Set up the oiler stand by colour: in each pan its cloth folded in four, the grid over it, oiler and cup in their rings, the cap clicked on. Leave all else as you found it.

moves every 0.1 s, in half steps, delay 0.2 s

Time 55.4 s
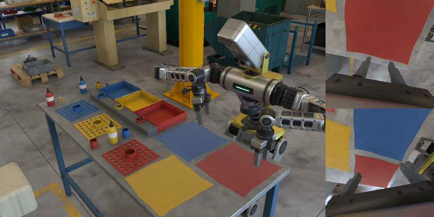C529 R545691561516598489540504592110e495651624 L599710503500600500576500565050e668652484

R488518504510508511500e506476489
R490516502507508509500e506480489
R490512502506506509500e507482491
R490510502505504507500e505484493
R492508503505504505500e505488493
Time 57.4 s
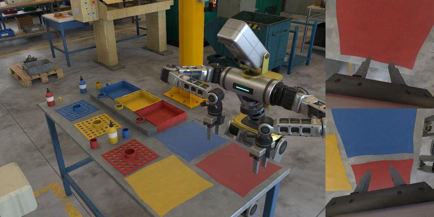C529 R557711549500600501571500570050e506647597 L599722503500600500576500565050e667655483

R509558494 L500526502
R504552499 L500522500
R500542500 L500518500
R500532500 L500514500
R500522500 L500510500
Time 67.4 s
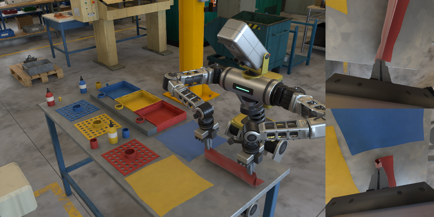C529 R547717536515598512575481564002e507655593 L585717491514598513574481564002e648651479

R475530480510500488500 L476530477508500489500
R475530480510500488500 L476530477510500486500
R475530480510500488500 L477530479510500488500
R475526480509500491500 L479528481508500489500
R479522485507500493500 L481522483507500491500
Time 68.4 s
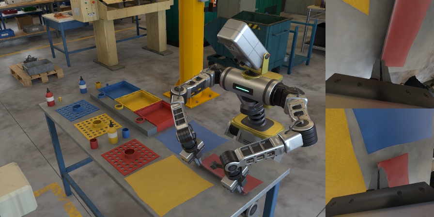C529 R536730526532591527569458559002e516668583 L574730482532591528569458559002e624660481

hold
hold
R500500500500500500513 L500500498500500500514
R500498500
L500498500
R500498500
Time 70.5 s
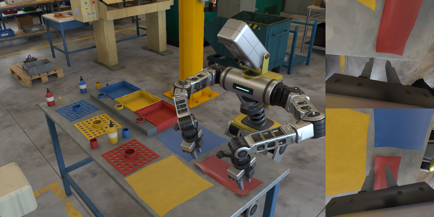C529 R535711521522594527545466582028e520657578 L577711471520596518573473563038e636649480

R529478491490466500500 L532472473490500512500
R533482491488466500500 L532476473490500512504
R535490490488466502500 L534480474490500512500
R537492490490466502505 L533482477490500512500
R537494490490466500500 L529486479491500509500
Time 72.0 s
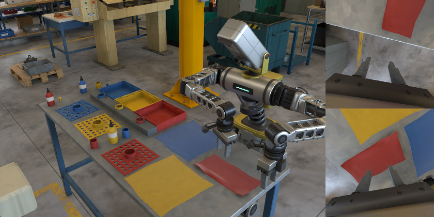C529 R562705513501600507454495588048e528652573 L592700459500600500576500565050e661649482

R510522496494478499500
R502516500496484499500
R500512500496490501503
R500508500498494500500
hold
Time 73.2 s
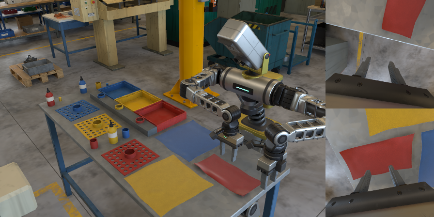C529 R566712512500600500435500576051e527656573 L592700459500600500576500565050e661649482

R499566494
R499560496
R498546498
R500528500
R500514500
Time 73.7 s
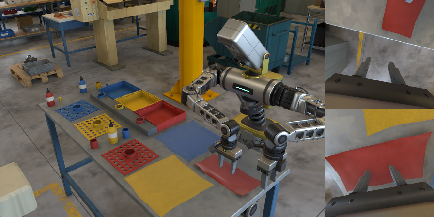C529 R565729511500600500435500576055e528664572 L592700459500600500576500565050e661649482

R500508500
R500510500
R500508500
R500506500
hold
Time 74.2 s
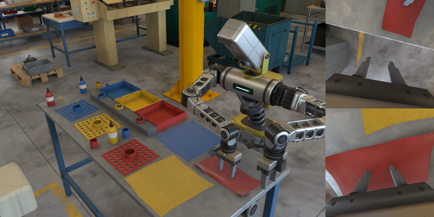C529 R565732511500600500435500576055e529666572 L592700459500600500576500565050e661649482

hold
R500502500500500500494
hold
hold
hold
R500502500500500500495
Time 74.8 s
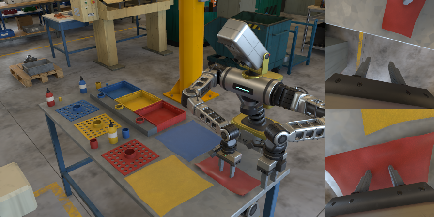C529 R565732511500600500435500576049e529666572 L592700459500600500576500565050e661649482

hold
R500502500500500500495
hold
R500502500500500500494
hold
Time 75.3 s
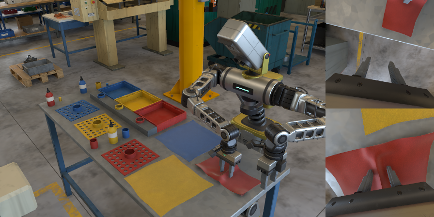C529 R565732511500600500435500576039e529666572 L592700459500600500576500565050e661649482

R500502500500500500496
hold
R500502502500500500493
hold
hold
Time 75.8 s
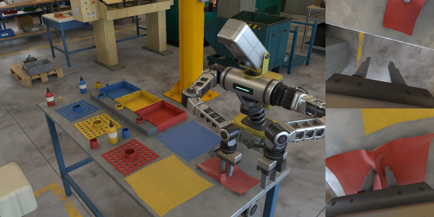C529 R565732511500600500435500576023e528666572 L592700459500600500576500565050e661649482

R500502500500500500496
hold
R500502500500500500494
hold
R500502500500500500496
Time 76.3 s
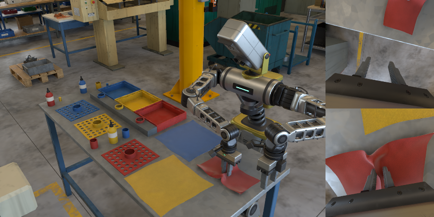C529 R566732511500600500435500576013e528666572 L592700459500600500576500565050e661649482

hold
R498502500500500500495
R498502500502500500495
hold
R500502500500500500500
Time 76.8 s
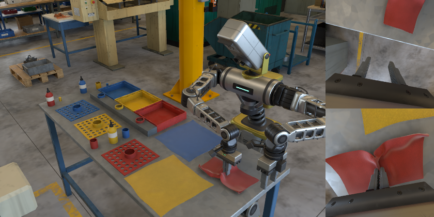C529 R566732511500600500435500576003e528666572 L592700459500600500576500565050e661649482

hold
hold
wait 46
R500494500
R500484500
R500474500
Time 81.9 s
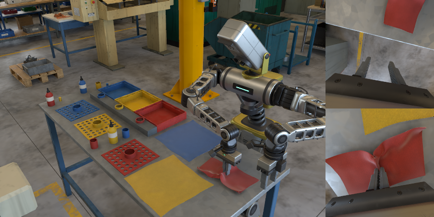C529 R565732511500600500435500576003e528666572 L592700459500600500576500565050e661649482

R500466498
R500462498
R498464500
R500468500
R500472500
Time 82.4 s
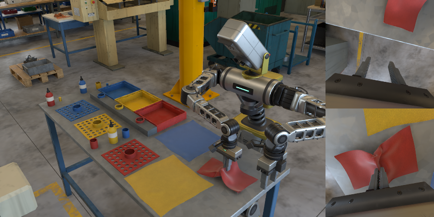C529 R565724511500600500435500576003e528661572 L592700459500600500576500565050e661649482

R500480500
R500486500
hold
hold
R500500500
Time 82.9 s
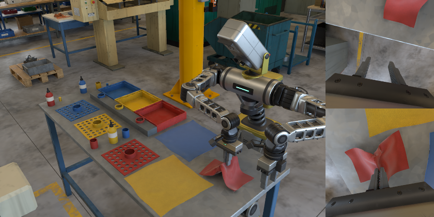C529 R565718511500600500435500576003e528658573 L592700459500600500576500565050e661649482

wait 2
R500484500
R500468502
R498450502
R498438502
R497428505
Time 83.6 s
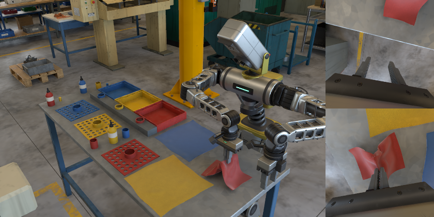C529 R565713511500600500435500576003e527655573 L592700459500600500576500565050e661649482

R493424509
R487426520e489452518
R479432532e478458526
R470444543 L500500500
R464458552
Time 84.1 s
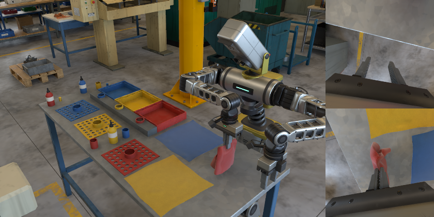C529 R563693515500600500435500576003e525644577 L592700459500600500576500565050e661649482

R461474561
R458486565
R456494566
R456496566
R458498567
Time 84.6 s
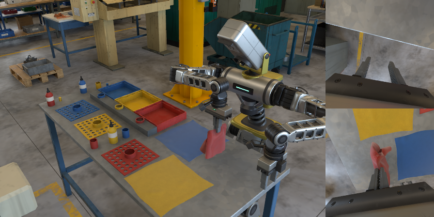C529 R553685530500600499435500576003e511641591 L592700459500600500576500565050e661649482

R458498567
R456498566
R456498566
R458498567e473502573
R458498567
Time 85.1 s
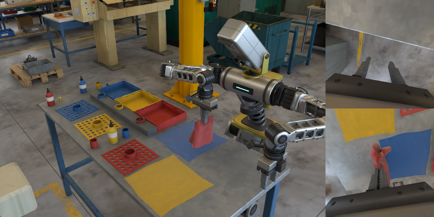C529 R540684549500600499435500576003e500643610 L592700459500600500576500565050e661649482

R456498566
R456498566
R456498568
R458498567
R458498567
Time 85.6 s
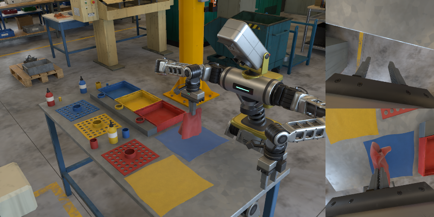C529 R528683567500600499435501576003e495646632 L592700459500600500576500565050e661649482

R458498567
R460498569e511508581
R462500569
R463500571
R465500570
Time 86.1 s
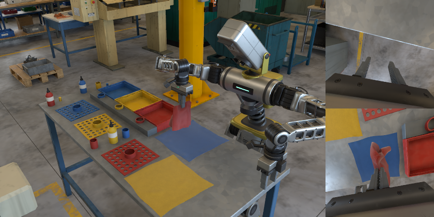C529 R517683586500600499435500576003e497650654 L592700459500600500576500565050e661649482

R467500572
R467502572
R469502572
R469502574
R471502571
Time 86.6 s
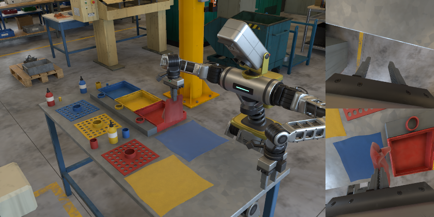C529 R507683606500600499435500576003e505655675 L592700459500600500576500565050e661649482

R474502567
R476502556
R481500546
R485500535
R490502524
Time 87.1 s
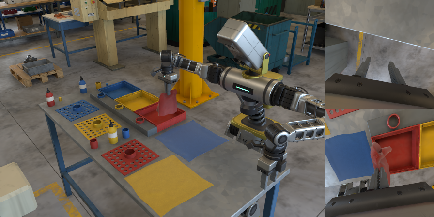C529 R500684624500600500435500576003e516659689 L593700459500600500576500565050e661649482

R496502513
R499500504
hold
hold
hold
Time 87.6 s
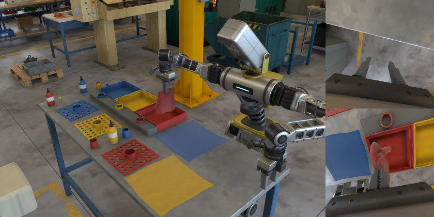C529 R498684628500600500435500576003e518660691 L593700459500600500576500565050e661649482

hold
hold
hold
hold
hold
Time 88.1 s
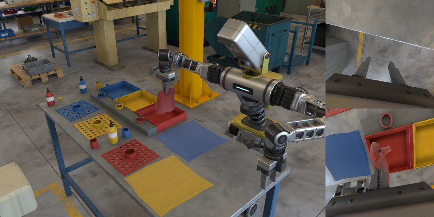C529 R498684628500600500435500576003e518660691 L592700459500600500576500565050e661649482

hold
hold
hold
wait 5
R493500507
R484500517
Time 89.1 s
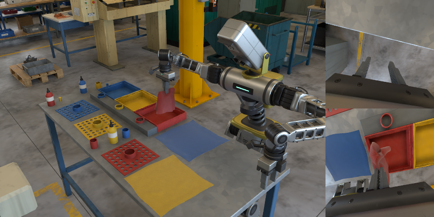C529 R498684628500600500435500576003e518660691 L592700459500600500576500565050e661649482

R476502526
R469502533
R463502538
R462502540
R460502543
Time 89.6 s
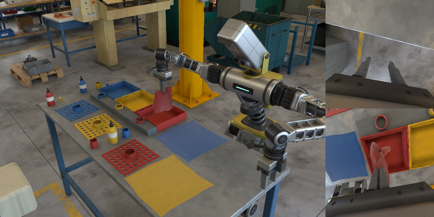C529 R492684634500600500435500576003e521660693 L592700459500600500576500565050e661649482

R462504542
R464512540e509506509
R465522536e509508509
R470534531e511508508 Le500496500
R478540526
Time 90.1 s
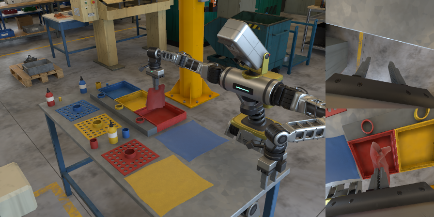C529 R482687645500600500435500576003e524662696 L593700459500600500576500565050e661650482

R488532514
R495522505
R498516502e502512502 Le500500500
R498516502e499530496
R498514500e495536493
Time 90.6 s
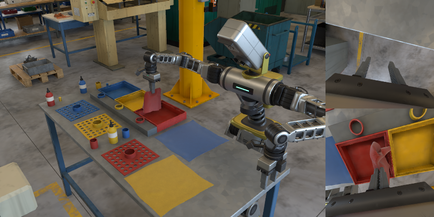C529 R477695650500600500435500576003e527663698 L592700459500600500576500565050e661649482

R500514498e497518496
R502516498e505500503
R507522495
R514526488
R520528483
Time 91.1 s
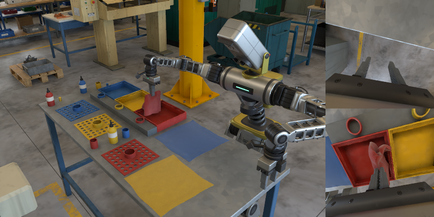C529 R478699650500600500435500576003e527667697 L593700459500600500576500565050e661649482

R521526480
R521526480
R521526480
R522528482502500502500
R520526483505500503500
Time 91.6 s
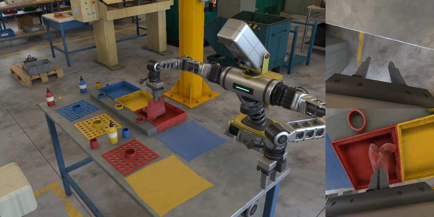C529 R483707645500600500435500576003e529668699 L592700459500600500576500565050e661649482

R519526481505500505500
R521526480505500505500
R521526480505500505500
R521526480505500503500
R521526480505500503500
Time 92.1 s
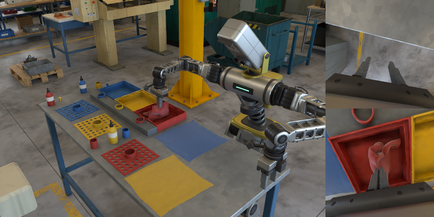C529 R489714640496600505435494576003e529667698 L592700459500600500576500565050e661649482

R521526480505500505500
R521526480507500505500
R521526480507500505500
R520526483505500503500
R518524485503500504500
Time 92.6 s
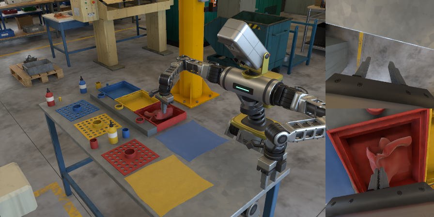C529 R494722635491599510436487575003e525665696 L593700459500600500576500565050e661649482

R516522487505500503500
R514518488
R511514492502500502500
R507508495
R504504497
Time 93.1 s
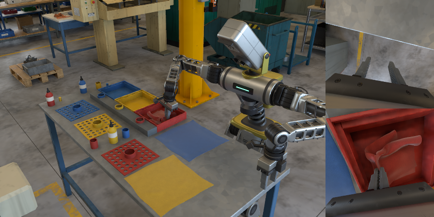C529 R499728631489598514436482575003e520664693 L592700459500600500576500565050e661649482

hold
hold
R500500500500500500513
hold
hold
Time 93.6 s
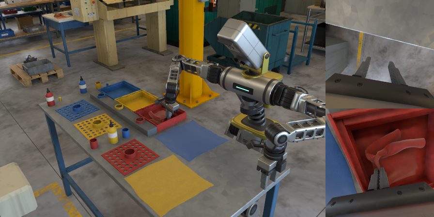C529 R500728630488598514436481575008e520664693 L592700459500600500576500565050e661649482

hold
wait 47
R502488498
R505474493
R507460491
R506450489500500500504
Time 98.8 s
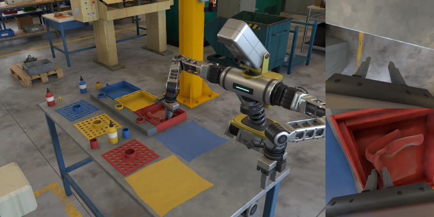C529 R500726630488598514436481575016e520663692 L592700459500600500576500565050e661649482

R501442484493500495500
R495438481488500490507
R489440480488500490500
R486446476488500490504
R488456478491500491500
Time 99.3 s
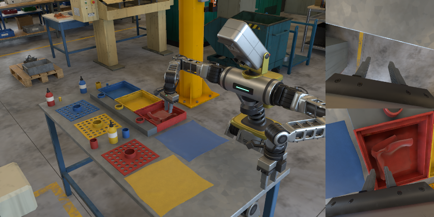C529 R500710625493599507435490576025e519662691 L592700459500600500576500565050e661649482

R489464481493500493500
R492472487493500495500
R494480491495500495500
R497490494
hold
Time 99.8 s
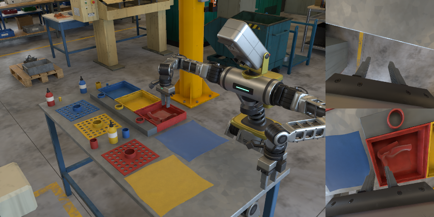C529 R497701621500600500435500576029e516661689 L592700459500600500576500565050e661649482

hold
hold
B504500498
B513500493
B520500490
B518500491
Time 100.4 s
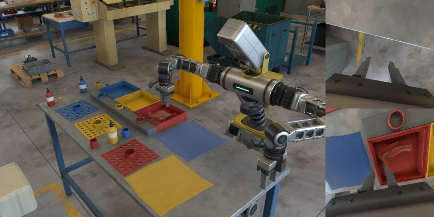C529 R497700620500600500435500576029e515660688 L591700458500600500576500565050e658649480

hold
hold
hold
hold
hold
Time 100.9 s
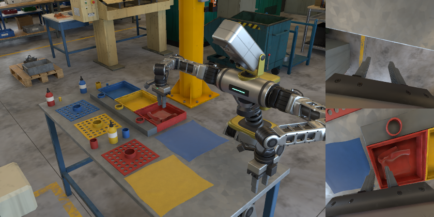C529 R493700619500600500437500578029e513660686 L584700455500600500578500563050e653649476

hold
R498500486500508500503 L488500504
R495502468500516500504 L475502508
R494504450500522500500 L461504512
R494504438500528500500 L454504517
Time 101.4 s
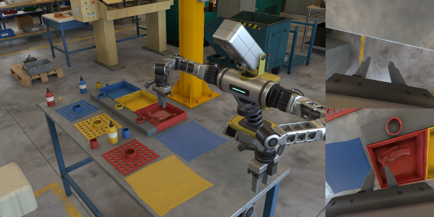C529 R492700617500600500440500580033e510659684 L582700455500600500578500563050e651648476

R491504429500534500500 L447504521
R490506425500538500504 L442504519
R490506423500538500500 L440506520500502500500
R490504423500536500500 L441504521
R492504422498536500500 L443504521
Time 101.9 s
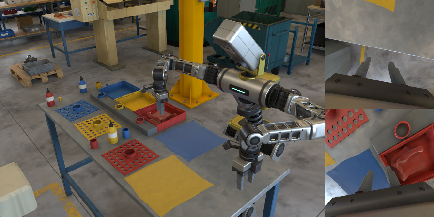C529 R490702598500600501467500594037e498654667 L568702460500600500578500563050e637647474

R492504424498538502504e475482429 L443504521
R490504425500538502500e478482426 L441506521
R490504423500538500503e483488428 L441506521
R490506423498536500500e488490423 L440504520
R490504423498536500500 L440504520e444494517
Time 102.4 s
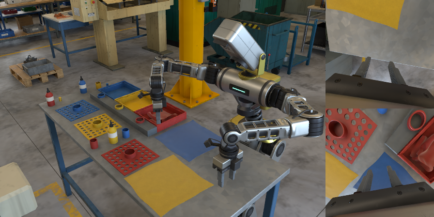C529 R487703577500600501502499600044e491650646 L552703466500600500578499563050e622646476

R490504423498538500500 L443504521e442498517
R490504423500538500504 L443504521e444502519
R492506422500536502500 L443506521500502500500
R492504422498536502500 L440506520
R490506425498536500500 L441510521
